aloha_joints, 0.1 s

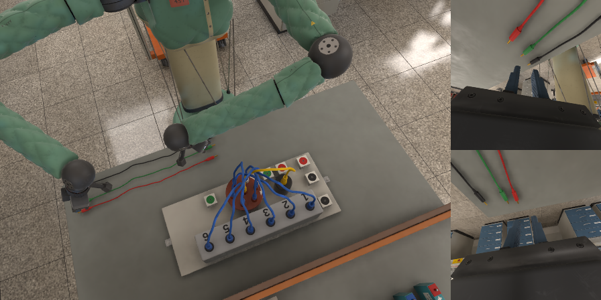R joints 105 77 -123 114 -118 89 -51, 636 -613 982, 2 -48 -88, 100 4 0, 24. L joints 91 6 -110 102 -76 93 37, 550 -129 945, -26 41 -88, -85 -53 0, 24. Torso joints 757. Base. Camera 1082 -183 1952, -42 10 -90, 35 93 -6
[1.583, 0.103, -1.913, 1.781, -1.331, 1.631, 0.638, 0.22, 1.841, 1.348, -2.147, 1.997, -2.065, 1.561, -0.895, 0.21, 0.757, 0.000, 0.000, 0.000]

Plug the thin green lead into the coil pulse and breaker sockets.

[1.591, 0.052, -1.945, 1.758, -1.332, 1.716, 0.517, 0.22, 1.797, 1.363, -2.148, 2.052, -2.176, 1.615, -0.856, 0.21, 0.755, 0.000, 0.000, 0.000]
